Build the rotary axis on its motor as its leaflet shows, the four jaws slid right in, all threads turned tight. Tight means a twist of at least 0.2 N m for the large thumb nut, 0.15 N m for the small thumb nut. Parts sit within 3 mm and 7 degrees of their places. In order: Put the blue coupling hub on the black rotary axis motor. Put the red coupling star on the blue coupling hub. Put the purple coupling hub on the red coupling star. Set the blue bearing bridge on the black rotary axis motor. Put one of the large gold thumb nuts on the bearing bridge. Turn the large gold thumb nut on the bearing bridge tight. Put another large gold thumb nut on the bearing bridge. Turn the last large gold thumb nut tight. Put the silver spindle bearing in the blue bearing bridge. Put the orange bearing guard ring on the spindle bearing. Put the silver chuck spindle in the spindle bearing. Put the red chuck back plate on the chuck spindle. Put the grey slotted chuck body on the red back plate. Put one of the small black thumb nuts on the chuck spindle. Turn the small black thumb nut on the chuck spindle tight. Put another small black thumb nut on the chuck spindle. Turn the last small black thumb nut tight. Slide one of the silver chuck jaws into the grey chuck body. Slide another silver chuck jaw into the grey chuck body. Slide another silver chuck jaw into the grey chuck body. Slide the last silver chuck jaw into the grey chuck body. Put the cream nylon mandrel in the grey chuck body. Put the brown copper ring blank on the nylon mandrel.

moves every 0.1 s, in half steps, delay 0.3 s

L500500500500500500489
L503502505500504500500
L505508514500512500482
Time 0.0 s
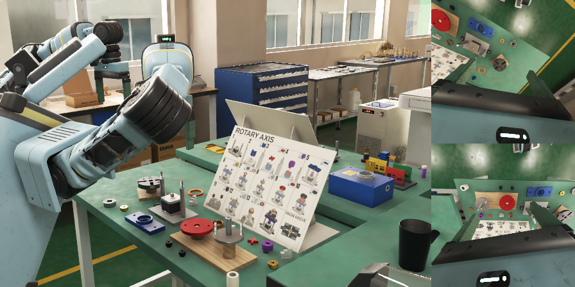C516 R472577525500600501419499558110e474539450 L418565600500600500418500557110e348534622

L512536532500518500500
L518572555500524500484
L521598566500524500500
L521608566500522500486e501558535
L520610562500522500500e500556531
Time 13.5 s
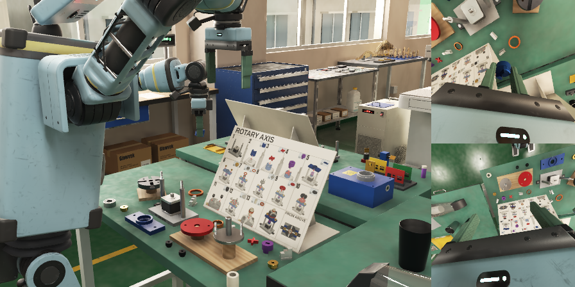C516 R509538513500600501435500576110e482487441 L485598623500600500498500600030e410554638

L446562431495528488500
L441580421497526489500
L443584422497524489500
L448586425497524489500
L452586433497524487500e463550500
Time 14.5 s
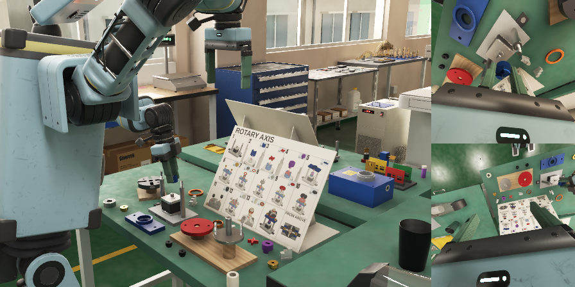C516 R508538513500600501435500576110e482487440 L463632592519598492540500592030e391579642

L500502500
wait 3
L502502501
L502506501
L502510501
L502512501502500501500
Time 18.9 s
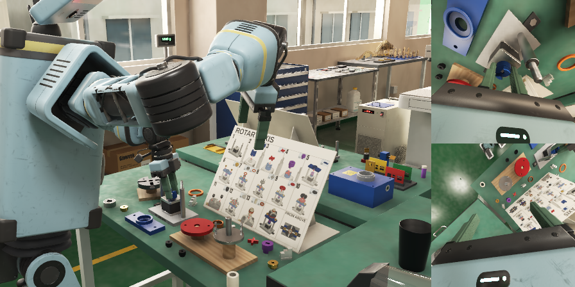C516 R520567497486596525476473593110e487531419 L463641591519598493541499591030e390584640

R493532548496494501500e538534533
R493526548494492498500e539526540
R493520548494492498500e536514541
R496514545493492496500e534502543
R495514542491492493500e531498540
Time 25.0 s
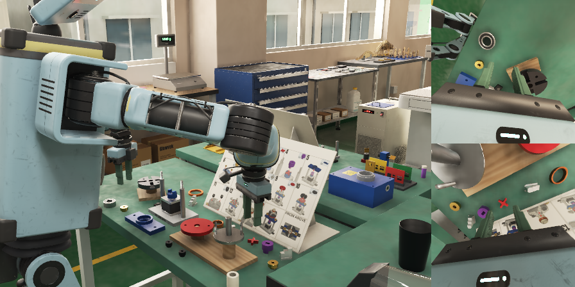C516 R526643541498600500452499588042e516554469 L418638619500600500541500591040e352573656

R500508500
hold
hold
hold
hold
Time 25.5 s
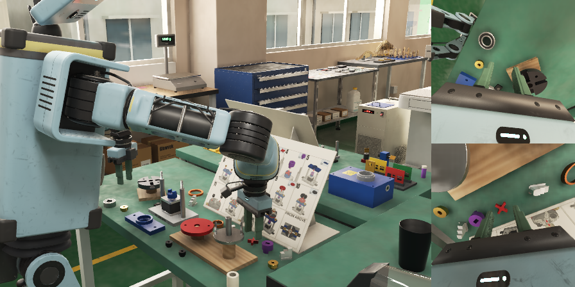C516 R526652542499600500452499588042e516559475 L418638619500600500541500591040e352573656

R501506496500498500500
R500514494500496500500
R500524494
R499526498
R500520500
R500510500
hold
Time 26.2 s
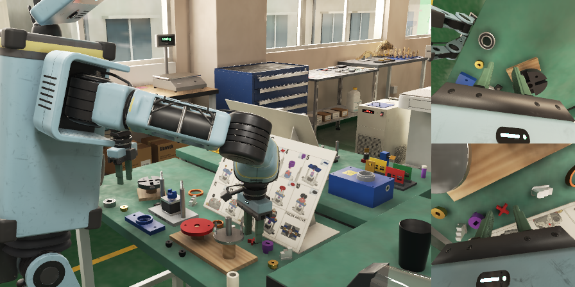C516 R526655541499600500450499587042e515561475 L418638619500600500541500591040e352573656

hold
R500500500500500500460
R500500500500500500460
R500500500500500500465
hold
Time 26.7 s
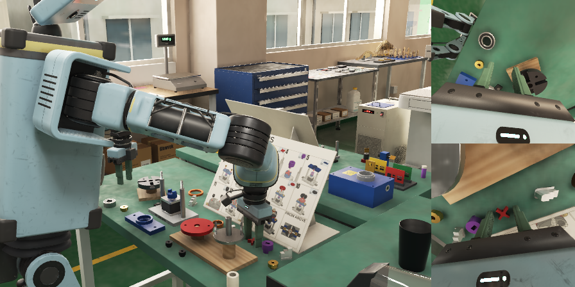C516 R526657541499600500450499587042e515562475 L418638619500600500541500591040e352573656

hold
hold
R495480503500492500500
R487460509500480500500
R463440529502452499500
R437430547502428501500e508468523
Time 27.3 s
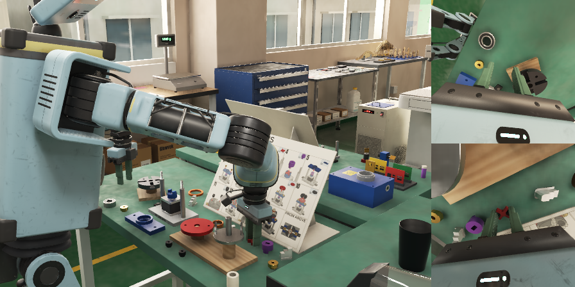C516 R526657541499600500450499586024e515561475 L418638619500600500541500591040e352573656

R421426561500422500500e509466542
R415428566500430500500e508470554
R411432567500438500500e506476562
R411432567500440500500e501476571
R408436568500442500500e497474580
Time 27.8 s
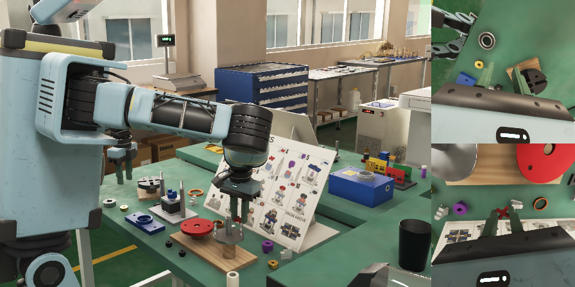C516 R515641550499600501416499555024e517555479 L418638619500600500541500591040e352573656

R408438570502442501500e491474587
R407444572502440501500e483476591
R407448574502438499500
R404456575502428499500
R406474571500424500500 L498502499
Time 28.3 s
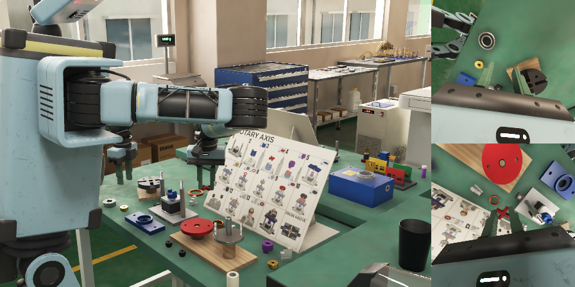C516 R488622571499600500400499495024e516547503 L418639619499600500541500591040e352573656

R424514556502438501500
R451558536502460501500e469530554
R477580516502480501500
R494574507
R500552500
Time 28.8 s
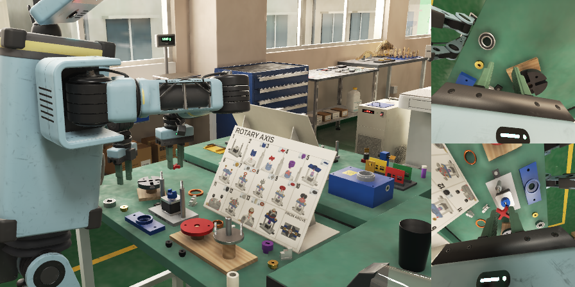C516 R465618588499600500420500439024e506548526 L418639619500600500541500591040e352573656

R501528498
R500510500
R500504500
hold
hold
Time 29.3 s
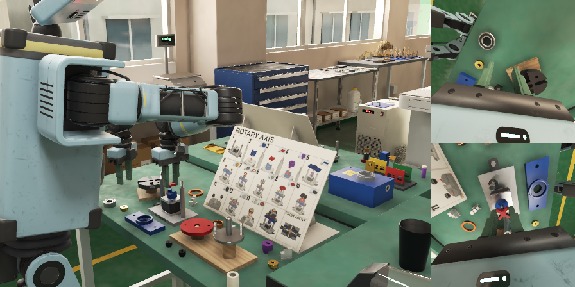C516 R463632590499600501424500435024e505555527 L418638619500600500541500591040e352573656

hold
R500502500
R502504501
R502506501
R502508501501500498500
R502508501
R501508502501502498500
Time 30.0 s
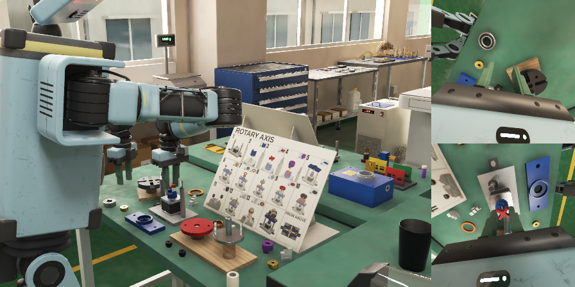C516 R464633590499600501424500435024e504555527 L418639619500600500541500591040e352573656

R501508502
R500508500
R500510500
R500510500
R500510500
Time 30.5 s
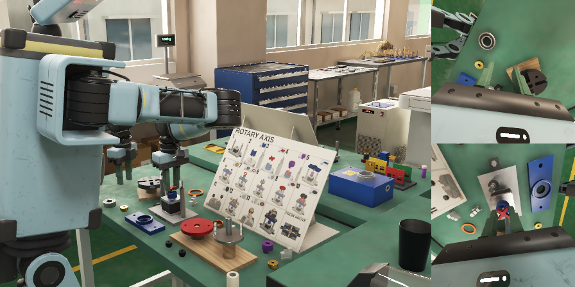C516 R464635590501600501423501436024e504556528 L418639619500600500541500591040e352573656

R500508500
R500510500
R500510500
R500500500
hold
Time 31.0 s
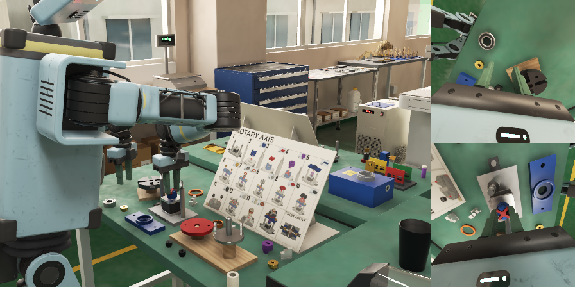C516 R464637590501600501423501436024e504558528 L418639619500600500541500591040e352573656

hold
hold
hold
hold
R500500500500500500510
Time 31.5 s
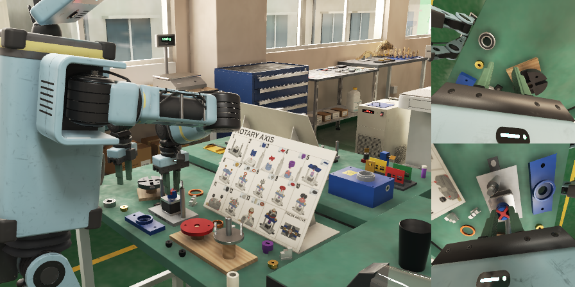C516 R464638590501600501423501436024e504558528 L418639619500600500541500591040e352573656

R500500500500500500509
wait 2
R500498500
R500480500
R500454500
R500420500
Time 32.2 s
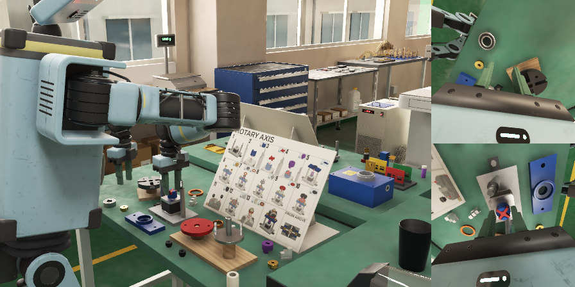C516 R464637590501600501423501436033e504558528 L418639619500600500541500591040e352573656

R505396497500502500503
R532410476498516499500e529444464
R564444449498530501500e540460432
R586482430499536502500e545482407
R594510424500532500503e539498397
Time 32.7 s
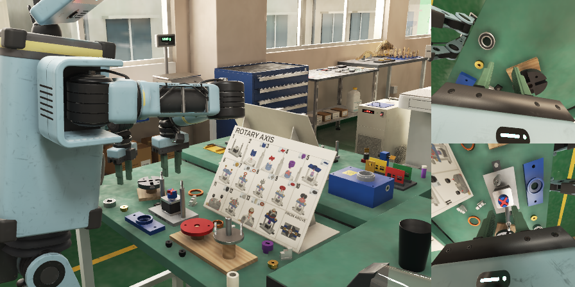C516 R466617588501600501420502440036e508547524 L418639619500600500541500591040e352573656

R594528422500528500500e531508396
R594534424500524500500e524510399
R592540424498522499500
R591542426498522499503
R593542428500522500500
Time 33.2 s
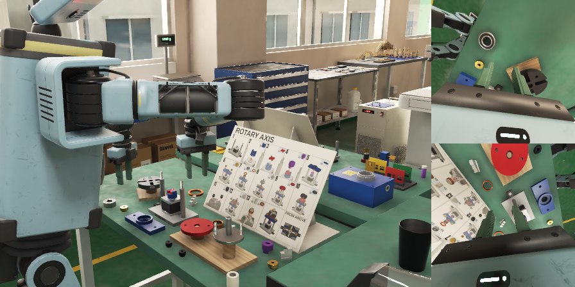C516 R488618570501600502407501463039e516545503 L418639619500600500541500591040e352573656

R593546428500522500500
R591550428500522500500e495510430
R588552429500524500503e494508440
R588554431500526500500e491512450
R583558432500528500500e490516460
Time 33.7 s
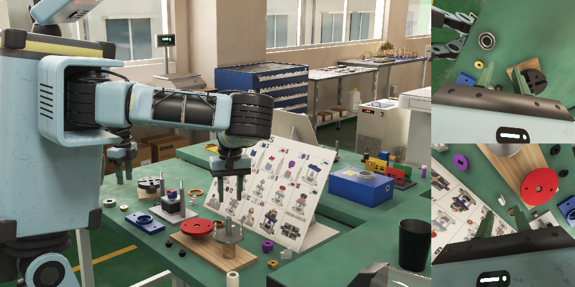C516 R515631548500600501401500484042e518550475 L418638619500600500541500591040e352573656

R572550443501524498500
R552546456498518499500
R532532476500510500500
R515520490
hold
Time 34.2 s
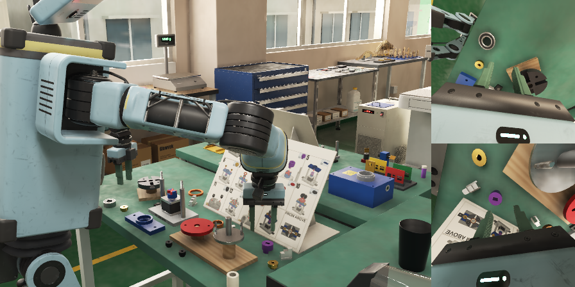C516 R535645532500600501400500506045e515554466 L418639619500600500541500591040e352573656

R500502500
hold
hold
hold
R497504497
R494508492
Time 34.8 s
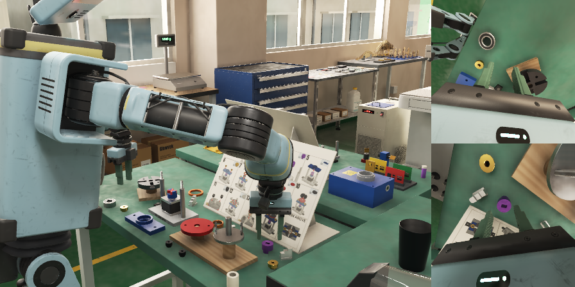C516 R537648530500600501400500508045e515555466 L418639619500600500541500591040e352573656

R494512490500502500500
R495516495
R497522497
R500526500
R502520501
R500510500
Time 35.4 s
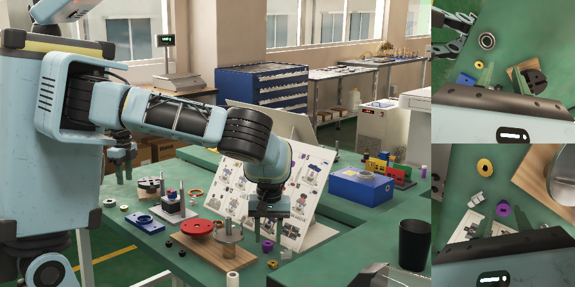C516 R536650529500600501400500508045e515556465 L418639619500600500541500591040e352573656

hold
R500502500
R500502500499500498460
R500500500500500500460
R500500500500500500463
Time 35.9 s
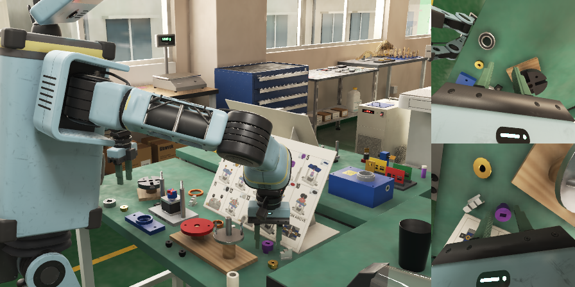C516 R536655529500600501400500508045e515558466 L418639619500600500541500591040e352573656

hold
hold
hold
R495478505500502500500
R486458513500504500500
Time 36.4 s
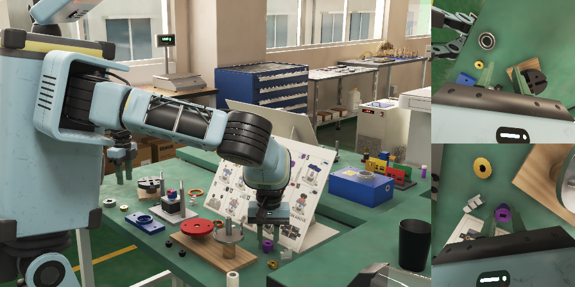C516 R536655529501600501400501508030e515558466 L418639619500600500541500591040e352573656

R461440537500510500500
R433434556499514502500e509474521
R419434569499512502500e511476536
R416438570499512502500e510482546
R414440572499510502500
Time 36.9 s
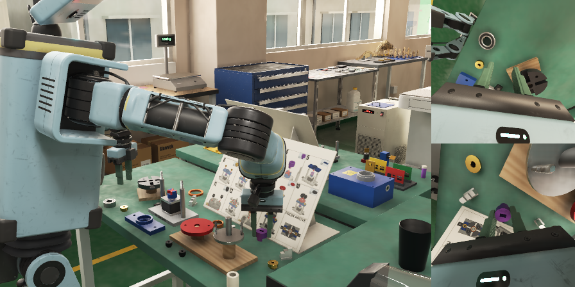C516 R530645534501600501401501514030e515555465 L418638619500600500541500591040e352573656

R414442572500510500500
R413444573500510500500
R411446573499510502500e502486584
R411448575499508502500e498482591
R411452575499508502500e490486595
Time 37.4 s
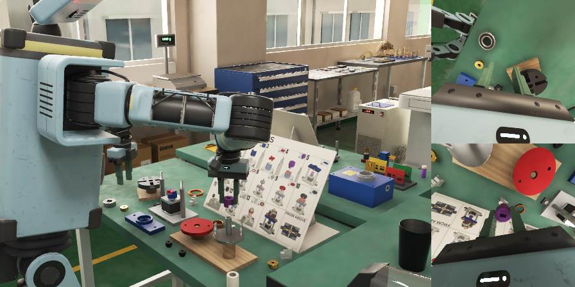C516 R505627556502600501403501525030e518550482 L418639619499600500541500591040e352573656

R410454577499510502500e483488599
R410460577500512500500e476490601
R408468578500512500500e467494605
R410480577499512502500e460498601
R427522563499510502500
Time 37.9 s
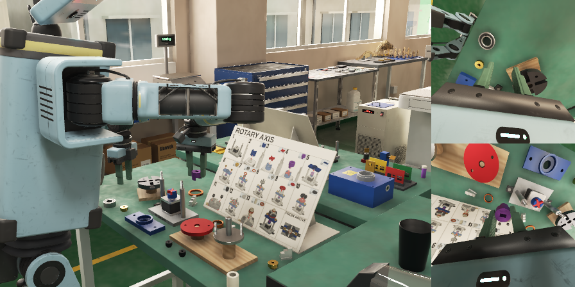C516 R483616574501600501406501533030e516547502 L418638619500600500541500591040e352573656

R449564542502508501500
R474580520502504501500
R495572505
R500550500
R501528498
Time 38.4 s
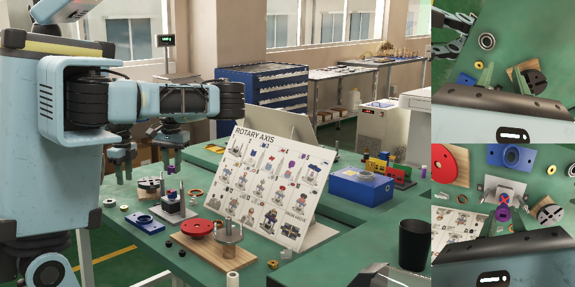C516 R464623591501600500409501542030e505553527 L418639619499600500541500591040e352573656

R500512500
hold
hold
hold
hold
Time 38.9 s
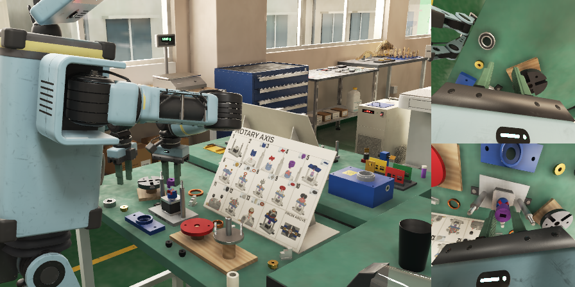C516 R464630591501600501409500541030e504557527 L418638619500600500541500591040e352573656

hold
R500504500
R500510500499500498500
R499512498
R501510498
R500508500501500498500
R500508500
R500510500
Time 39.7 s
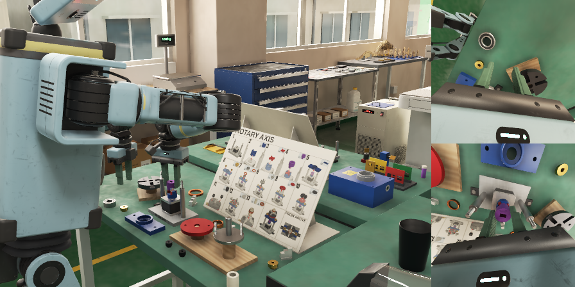C516 R464632590502600500409502541030e504558527 L418639619500600500541500591040e352573656

R500510500
R500510500
R500508500e499498502
R500508500
R500508500
